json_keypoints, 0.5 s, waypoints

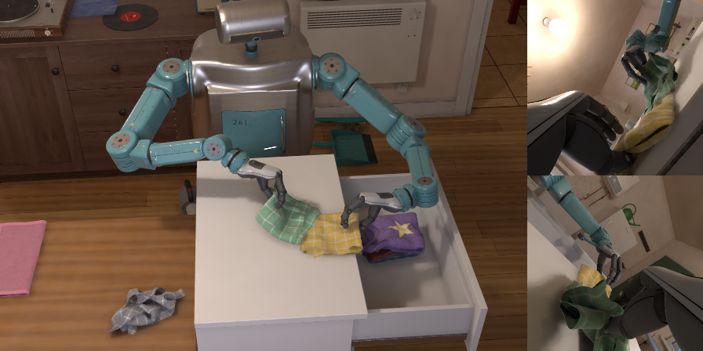R 529 55 272, 40 34 -85, 30 83 47, 0, tips 14 36 126, 21 49 125, 3 49 126. L 610 240 248, 38 -66 -65, 0 71 -71, 27, tips 15 -25 124, 21 -67 125, 4 -67 125. Base. Camera 1980 -29 1600, -76 2 -65, 5 100 -2
{"right": {"points": [481.1, 14.1, 374.9, 525.6, 46.4, 267.7, 531.6, 63.0, 277.1], "thumb": [13.8, 36.3, 125.7], "index": [21.4, 49.2, 125.3], "middle": [3.0, 49.0, 126.4]}, "left": {"points": [564.7, 318.8, 326.4, 610.2, 256.7, 231.4, 610.0, 223.5, 264.7], "thumb": [15.2, -24.8, 124.5], "index": [21.1, -66.7, 125.3], "middle": [4.4, -66.8, 125.4]}, "base": [0.0, 0.0, 0.000]}

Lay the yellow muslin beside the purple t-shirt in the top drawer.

{"right": {"points": [480.3, 13.9, 374.4, 525.5, 46.2, 267.5, 531.7, 63.2, 277.2], "thumb": [15.5, 49.6, 122.0], "index": [20.8, 41.7, 122.5], "middle": [4.0, 44.3, 124.2]}, "left": {"points": [565.7, 321.9, 322.6, 610.7, 254.3, 233.0, 610.7, 233.2, 253.8], "thumb": [15.3, -33.9, 124.5], "index": [21.1, -57.2, 125.4], "middle": [4.4, -57.2, 125.4]}, "base": [-0.1, 0.0, 0.000]}
